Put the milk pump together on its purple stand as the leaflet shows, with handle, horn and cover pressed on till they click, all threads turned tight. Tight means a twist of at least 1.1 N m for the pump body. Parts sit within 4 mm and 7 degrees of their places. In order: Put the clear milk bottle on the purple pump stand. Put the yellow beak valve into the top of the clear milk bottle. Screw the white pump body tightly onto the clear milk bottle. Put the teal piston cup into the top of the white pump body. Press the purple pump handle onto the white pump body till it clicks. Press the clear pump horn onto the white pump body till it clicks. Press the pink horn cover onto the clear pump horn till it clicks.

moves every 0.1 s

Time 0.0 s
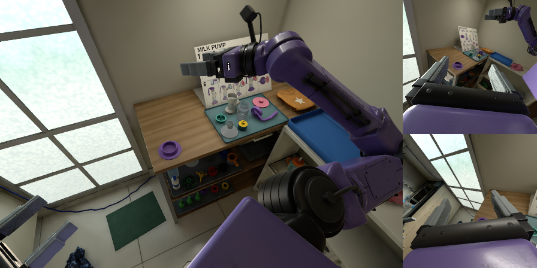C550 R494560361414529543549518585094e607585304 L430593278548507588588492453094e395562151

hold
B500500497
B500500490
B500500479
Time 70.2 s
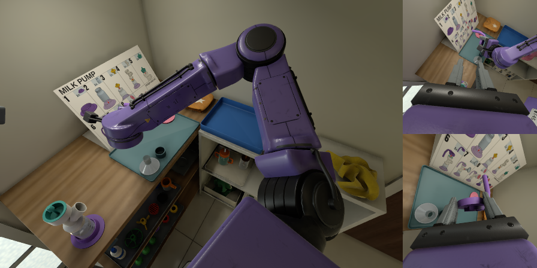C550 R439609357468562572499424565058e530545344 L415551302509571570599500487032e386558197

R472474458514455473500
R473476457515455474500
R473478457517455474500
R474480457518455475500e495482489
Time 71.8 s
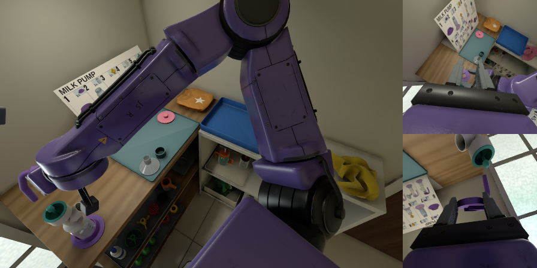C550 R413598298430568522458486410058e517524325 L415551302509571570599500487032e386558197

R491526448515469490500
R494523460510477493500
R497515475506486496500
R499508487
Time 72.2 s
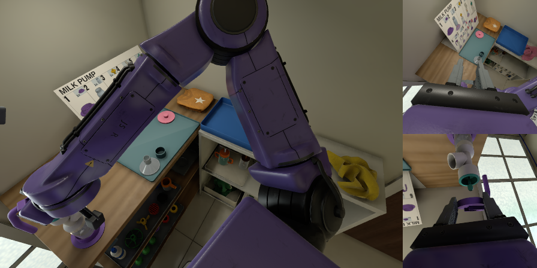C550 R412604287431571514479499402058e510524321 L415551302509571570599500487032e387558198

hold
hold
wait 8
R501506500500501500500
R502512499501502500500
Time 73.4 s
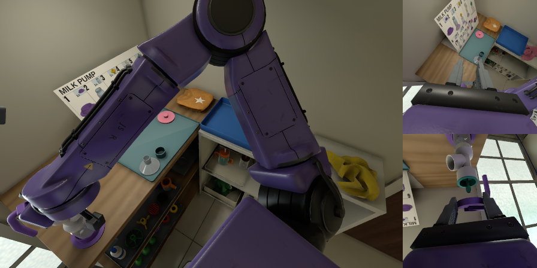C550 R412605285431572513481500402058e509524321 L415551302509571570599500487032e386558197

R503519499
R502522499
R501524499
R501525500
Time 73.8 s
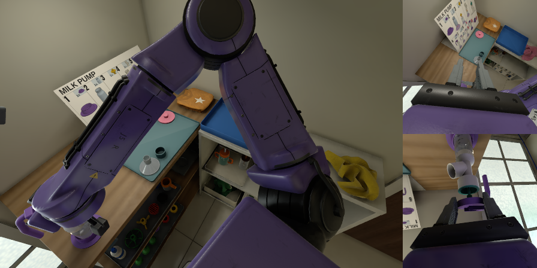C550 R412611285432572514480501402058e505526320 L415551302509571570599500487032e386558198

R501523500
R501519500
hold
R500506500
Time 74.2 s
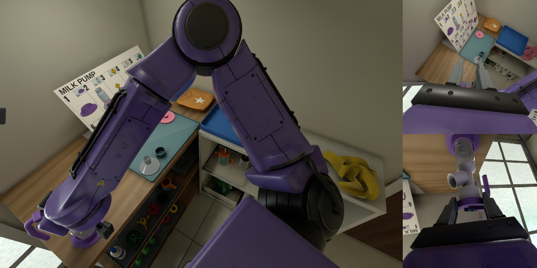C550 R412617285431571515480501402058e502529320 L415551302509571570599500487032e386558197

hold
R501504500
hold
hold
R501508500
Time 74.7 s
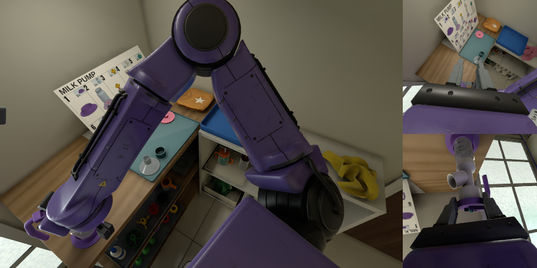C550 R412617285431570515480501402058e502529321 L415551302509571570599500487032e386558198

R501511500
R501515500
R499511500
R501511500
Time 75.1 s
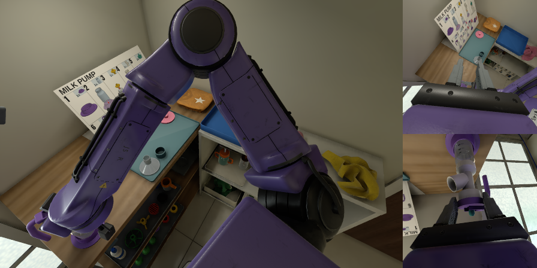C550 R412619285431571515480501402058e501530321 L415551302509571570599500487032e386558198

hold
hold
hold
hold
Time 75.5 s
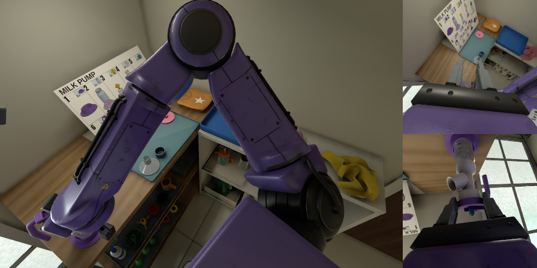C550 R411619285430570515480501402058e500530321 L415551302509571570599500487032e386558198

hold
R502513500
R501514500
R501515500
R502514500499500496500
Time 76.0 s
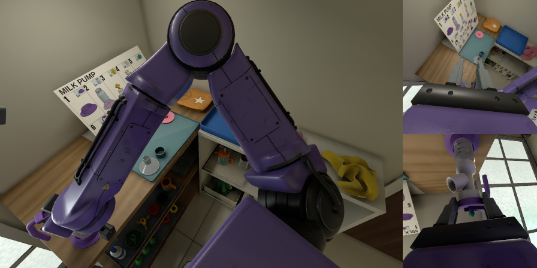C550 R411620285429569515480501402058e500531321 L415551303509571570599500487032e386558198

R502514501
hold
hold
R502510500
R502506500
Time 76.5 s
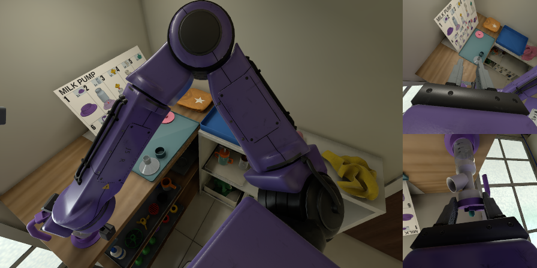C550 R411620285429569515480500402058e500531321 L415551303509571570599500487032e386558198

R502503500
R501500500
hold
hold
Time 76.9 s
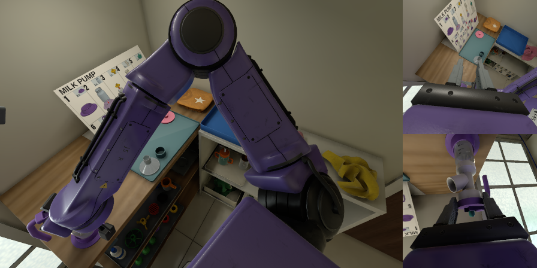C550 R412620285431571514480500402058e501530320 L415551302509571570599500487032e386558198

hold
hold
R501500500500500499511
hold
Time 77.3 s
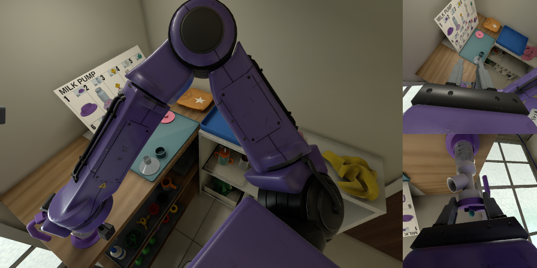C550 R412620285432572514480500402059e501530320 L415551302509571570599500487032e386558198

hold
hold
R501498500
R506492499
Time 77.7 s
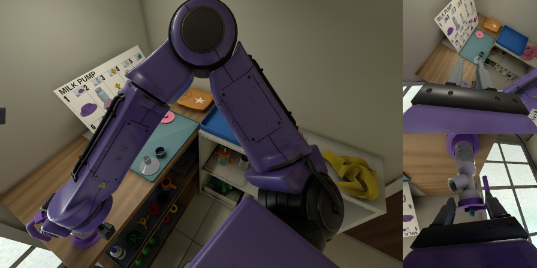C550 R412619285432572514480501402069e501530320 L415551302509571570599500487032e386558198

R513484497
R519474496e523485502
R523466495e530482503
R525456494501495500500
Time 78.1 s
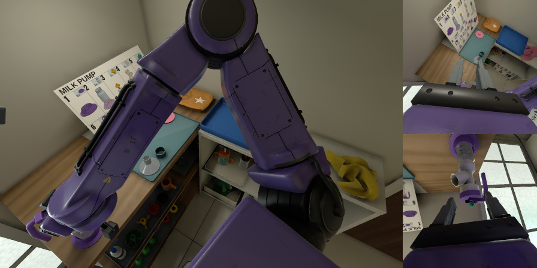C550 R418612284432572514480500402069e507526321 L415551302509571570599500487032e386558198

R525446495501489500500
R523434500502483500500
R521425504502480500500
R520418509502481500500
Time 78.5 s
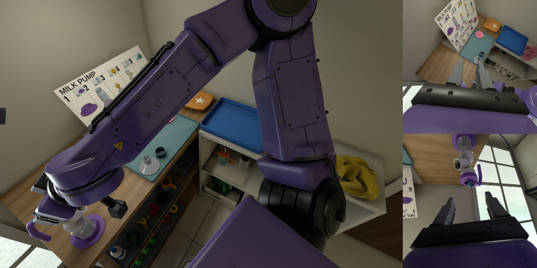C550 R425593284431572505495503400069e524520324 L415551302509571570599500487032e386558198

R519415512501483500500
R519413515501488500500
R519413516
R520413517500497500500e532510508
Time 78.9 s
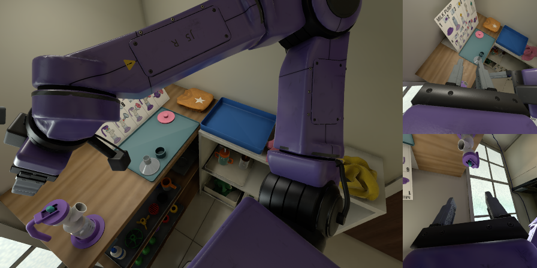C550 R430567289430572498507504400069e542522328 L415551302509571570599500487032e386558197

R520413518499502500500e522508505
R520413520499507500500e513504502
R518414522498512500500e505497497
R513420521498517500500e496490490
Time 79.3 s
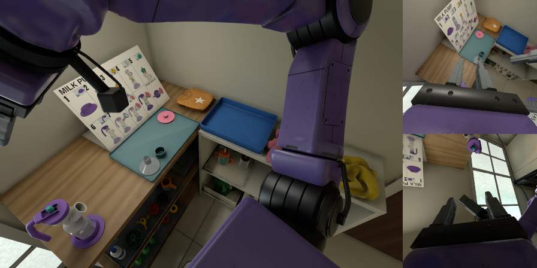C550 R436541295430572502501503400069e547523329 L415551302509571570599500487032e386558197

R507428519498519500500e491483483 L501502500
R502442514498518500500e487483483 L503510504500499500500
R499456510498515500500e486486486 L507521510500498499500
R499473505499510500500e488492492 L513538519499497499500
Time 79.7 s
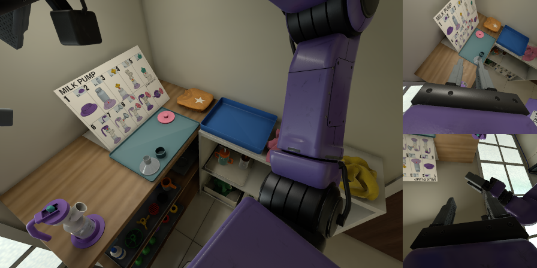C550 R437525299431572511485501401069e545519325 L416553303509571570599500488032e386559198

L519552526499495499500
L525564531498493499500
L528571534498491499500
L531575534498489499500e507527534
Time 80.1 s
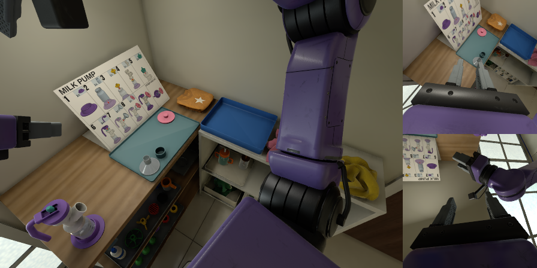C550 R437521299432572514480501402069e543518324 L422570312505572569600499494032e387565204

L531576534499487500524
L532576533500485500500
L532577532500484500540
L533576531500483501528
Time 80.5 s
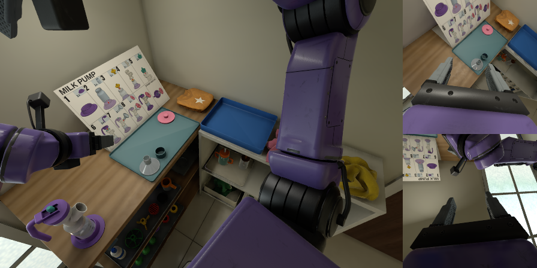C550 R437521299432572515480501402069e543518324 L432597324494573568599498510084e390573215

L533577530501483501500
L535576529501483501500
L535575528502483501500
L534570525502485501500e537531541
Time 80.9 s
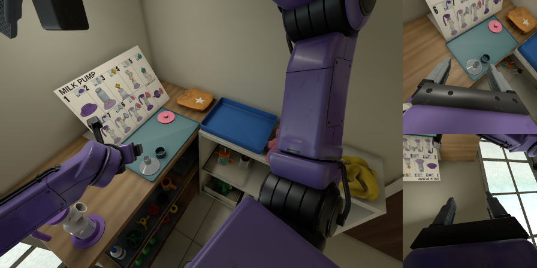C550 R437521299432572515480501402069e543518324 L442619333482572566596499528084e398580229

L531563521502487502500e537531535
L525550516502490502500e531526526
L519537511502493501500
L511522507
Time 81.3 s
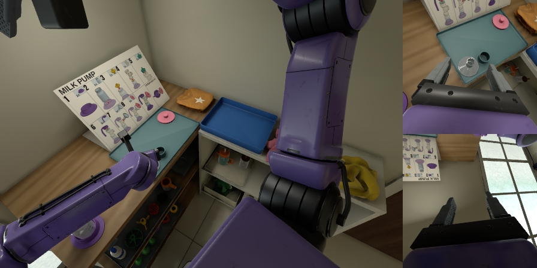C550 R437521299432572514480501402069e543518324 L450635338474571565593500537084e408588239

hold
L501504501500499500500
hold
hold
hold
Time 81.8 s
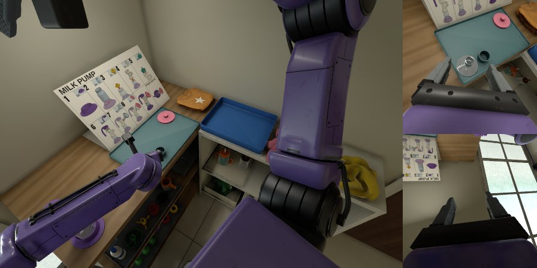C550 R437521299432572514480501402069e543518324 L450636338473571565592500539084e410589240

hold
L498511506500500500474
L496521512500500501462
L494531517
L493533519
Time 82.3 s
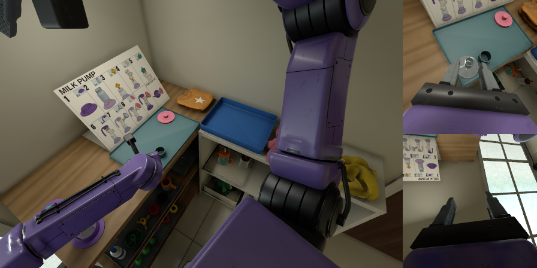C550 R437521299432572514480501402069e543518324 L449641341473571565592500539046e411592241

L493529518
L494523516
L496515511
hold
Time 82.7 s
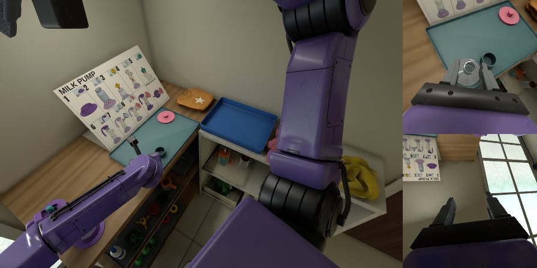C550 R437521299432572514480501402069e543518324 L448648346472571565592501539046e415596242

hold
L499501500500500500475
hold
hold
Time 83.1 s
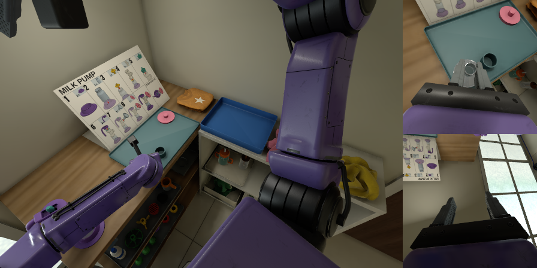C550 R437521299432572514480501402069e543518324 L447650347472571565592500539026e416597243

hold
hold
L500500500500500500494
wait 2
R501507511503503499500 L500488500
R502516523508507497500 L498474499501501499500
R503529541514512495500 L494456496505503493500
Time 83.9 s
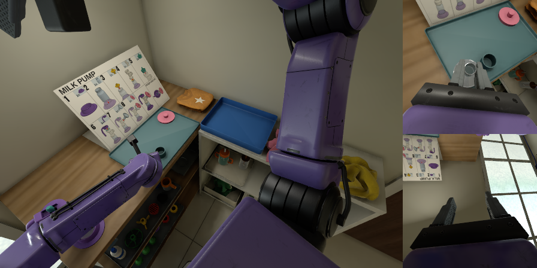C550 R437523302433572518478503403069e543518324 L447647347473571565592500538026e415596243

R505539555519515494500 L487444492510505486500
R507546566525519493500 L479433487516508474500
R508549573530521493500 L471426482519510464500
R510547575537522493500 L465421476520510455500e454524425
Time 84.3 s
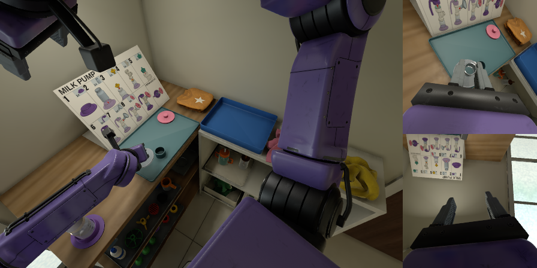C550 R438535320443569544462526411069e546518324 L443630343491566575592477531026e403595231

R511542574542521495500 L460418472519510450500
R512535569547518496500 L455417469517507448500
R511528562550514498500 L452417467514505448500
R509521554552508500500 L452421467511502453500
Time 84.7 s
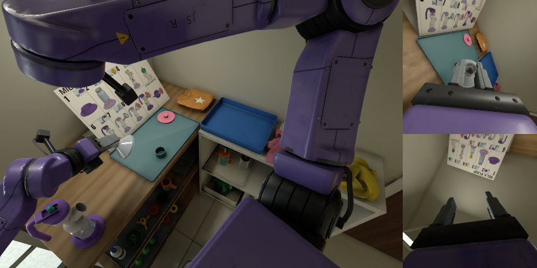C550 R441547342458542580448562441069e545515320 L431606335527546585569430516026e393601210

R505517545553501501504 L455428469507500459500
R502513535552494502500e467488479 L463442474504499468500
R499512527551489501512e459491480 L472457480502499477500e493495480
R495512518548481501500 L483474488e494493487
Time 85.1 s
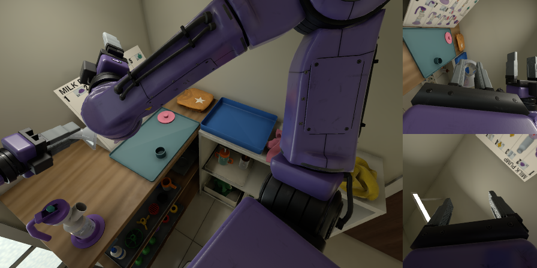C550 R442552355457493590447582481085e536511313 L419587326541527587538408511026e391602200

R492513510544473500509
R489515501541466498500 L496495498500500497500
R488518494537462496500e454509497
R487523486531458493500e459513503
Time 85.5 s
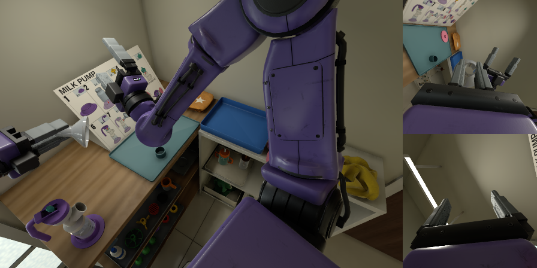C550 R439556357434457562448585504094e522511309 L416583324542524587533406510026e390600198

R487529480525455490500e467517511
R488537472519452487500e475520517
R490544465515451485500 L501500500
R494552457510451484500
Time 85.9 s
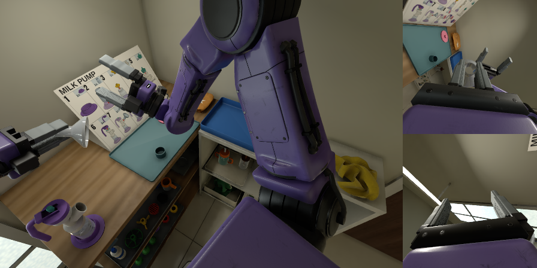C550 R435565350411456514456590502094e513516313 L416584324542524587533406510026e390600198

R497558451506454484500
R501558449503466489500
R504554450501479495500
R505543458500490501500
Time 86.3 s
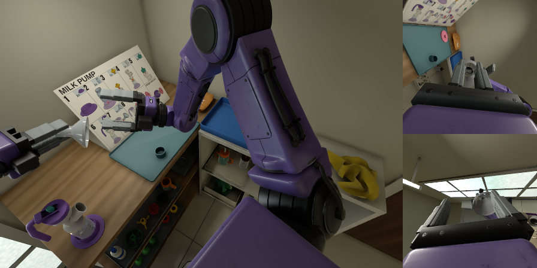C550 R435582336408468476469595492094e510525321 L417584324542524587533406510026e390600198

R504531467
R503518480
R501509489500499501500
hold
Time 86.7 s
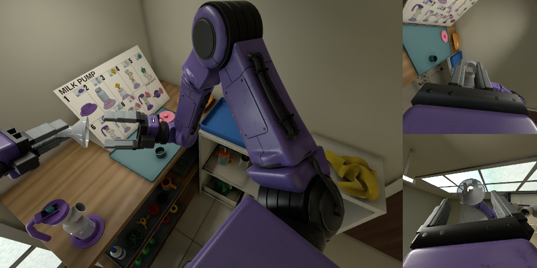C550 R436590328410466473467594490094e510530327 L417584324542524587533406510026e390600198

R500501498
hold
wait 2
R492497498
R484495495500500501500
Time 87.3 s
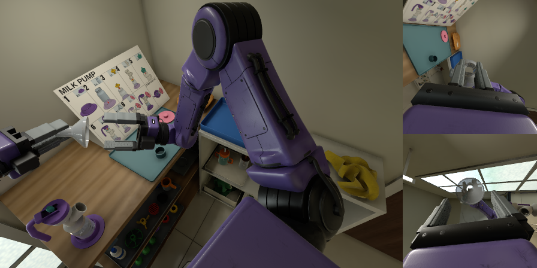C550 R436591328410466472467594490094e510530327 L417584324542524587533406510026e390600198

R477492493e484498488
R475492492499501501500e483498487
R475491493e483497485
R477491493e485497486
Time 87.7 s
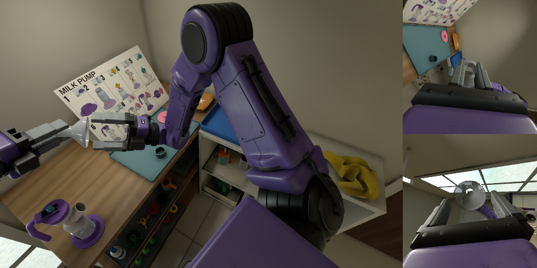C550 R429588326410465473466594489094e505530324 L417584324542524587533406510026e390600198

R480492494
R483493495
hold
R494497498
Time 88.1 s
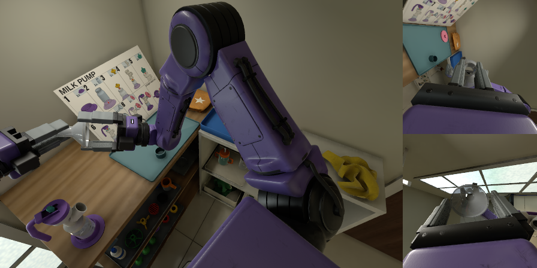C550 R423586324410465473466594489094e502529320 L417584324542524587533406510026e390600198

hold
R499499500500500500472
hold
hold
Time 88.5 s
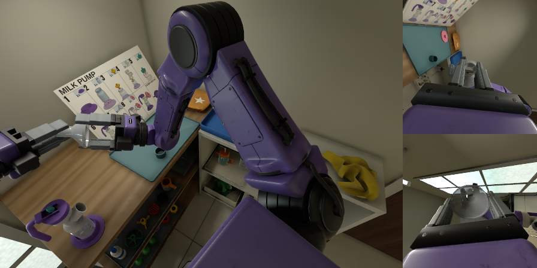C550 R423586324410465473466594489079e502529320 L416584324542524587533406510026e390600198

hold
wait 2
L501500500500500500525
hold
hold
